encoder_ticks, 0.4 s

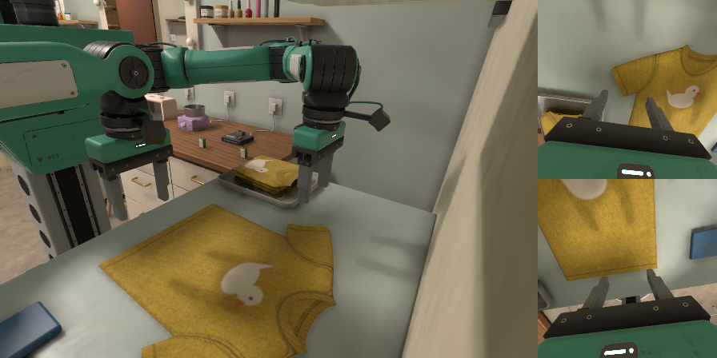R joints 95 31 -88 120 -84 92 -90, 455 -71 109, 0 0 -100, -2 -100 0, 68. L joints 97 29 -92 83 95 -92 52, 668 145 115, 0 0 -100, -2 -100 0, 68. Torso joints 592. Base. Camera 852 -294 360, -49 75 -44, 83 56 3
3130,2402,1049,3408,1092,3096,1021,68,3146,2383,1001,2989,3132,1002,2639,68,592,0,0,2048

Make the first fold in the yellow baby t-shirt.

3104,2284,1033,3355,1056,3075,1089,53,3124,2279,980,2865,3118,1038,2607,53,590,0,0,2048
